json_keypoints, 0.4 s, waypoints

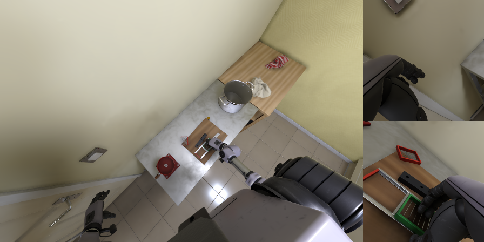R 224 -312 32, 5 2 -100, 96 27 5, 38, tips 15 20 124, 23 72 125, 5 73 125, -11 40 66, -27 38 59. L 255 370 279, 0 0 -100, -100 0 0, 96, tips 15 12 123, 26 -105 124, 5 -106 125, -16 -106 122, -40 -102 103. Base. Head -32 69. Camera 207 -30 1006, 31 -19 -93, -53 -85 0
{"right": {"points": [218.0, -313.9, 151.7, 195.9, -319.6, 30.4, 251.3, -304.0, 33.3], "thumb": [14.6, 19.7, 123.9], "index": [22.7, 71.6, 125.5], "middle": [5.0, 72.9, 125.2], "ring": [-11.3, 39.7, 65.5], "little": [-27.1, 37.9, 59.2]}, "left": {"points": [254.5, 369.9, 399.3, 196.5, 369.7, 279.3, 312.5, 369.7, 279.3], "thumb": [15.0, 12.0, 123.1], "index": [25.9, -105.4, 124.4], "middle": [5.0, -106.2, 125.3], "ring": [-16.1, -106.3, 121.7], "little": [-39.7, -102.0, 103.2]}, "base": [0.0, 0.0, 0.000], "head": [-0.557, 1.201]}

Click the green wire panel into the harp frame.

{"right": {"points": [220.4, -312.4, 144.7, 186.9, -321.5, 24.6, 254.3, -302.9, 24.8], "thumb": [15.1, 18.7, 124.7], "index": [23.7, 86.8, 126.8], "middle": [5.0, 81.9, 128.1], "ring": [-11.3, 39.7, 65.6], "little": [-27.1, 37.9, 59.3]}, "left": {"points": [254.7, 370.7, 399.9, 196.7, 370.7, 279.9, 312.7, 370.7, 279.9]}, "base": [0.1, 0.1, 0.000]}
